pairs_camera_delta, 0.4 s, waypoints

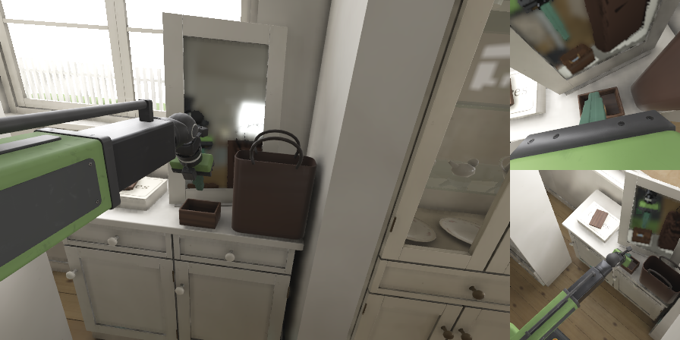R -178 50 771, -2 58 82, 99 11 -6, 0. Camera 471, 8 -93 -36

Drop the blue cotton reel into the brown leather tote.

position x=-3 y=+15 z=+2 rotation rx=-4.2 ry=-0.8 rz=-0.2 grip=+40
